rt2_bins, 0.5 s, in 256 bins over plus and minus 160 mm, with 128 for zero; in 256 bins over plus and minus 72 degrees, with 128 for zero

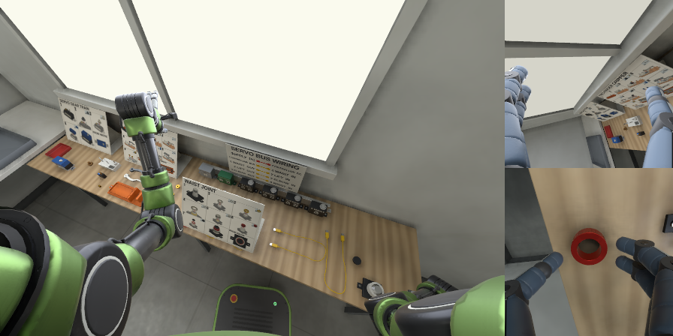R 204 -689 777, 0 1 -100, 29 96 1, 59, tips 0 -38 145, 12 38 146, -12 38 146. L 695 444 1285, 86 31 -41, -38 -14 -91, 126, tips 0 75 145, 12 -74 147, -12 -74 147. Base. Camera 106 7 1781, 59 6 -81, 11 -99 0

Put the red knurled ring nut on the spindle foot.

0 128 128 113 128 128 123 142 128 127 129 128 128 128 128 128 128 128 128 128 128 128 128 0 128 128 128 128 128 128 128 128 128 128 128 128
